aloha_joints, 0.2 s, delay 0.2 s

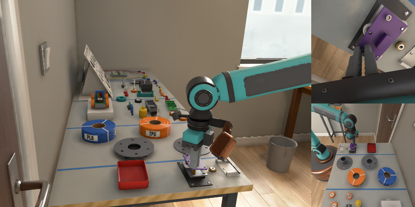R joints 9 -3 109 0 74 -151, 611 -83 60, 0 0 -100, -61 -79 0, 7. Base. Camera 818 615 494, -11 -94 -32, -99 10 4
[0.149, -0.050, 1.906, -0.003, 1.284, -2.633, 0.06, 0.000, 0.000, 0.000]

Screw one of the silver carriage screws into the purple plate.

[0.151, -0.051, 1.906, 0.004, 1.282, -1.576, 0.00, 0.000, 0.000, 0.000]
